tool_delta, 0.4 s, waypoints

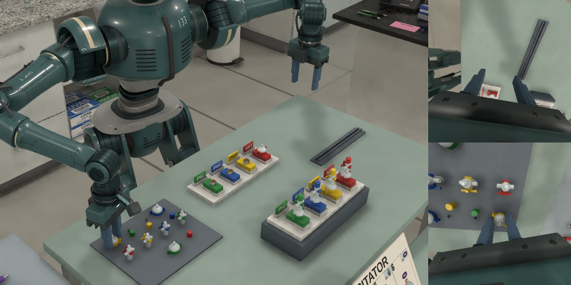R -225 924 991, 1 100 0, -42 0 -91, 25. L 277 759 1488, 0 100 -1, 73 0 -68, 60. Base. Camera 946, 1 55 84, 100 -1 0

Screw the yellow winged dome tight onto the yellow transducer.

R506486458500500485490 B500500500
